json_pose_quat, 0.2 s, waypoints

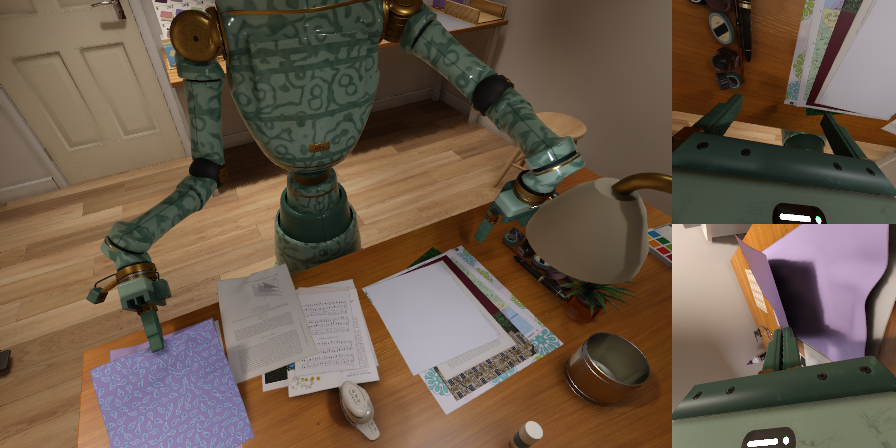R 569 -430 88, 85 13 -51, -51 -6 -86, 2. L 543 315 134, -20 -2 -98, 10 -99 0, 110. Base. Camera 976 -188 695, -70 19 -69, 29 96 -3
{"right": {"position": [0.569, -0.430, 0.088], "rotation": [0.378, -0.656, 0.571, -0.317], "gripper": 0.002}, "left": {"position": [0.543, 0.315, 0.134], "rotation": [0.003, 0.993, 0.050, -0.103], "gripper": 0.110}, "base": [0.000, 0.000, 0.000]}

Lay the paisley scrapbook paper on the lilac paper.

{"right": {"position": [0.555, -0.431, 0.055], "rotation": [0.382, -0.654, 0.570, -0.320], "gripper": 0.000}}
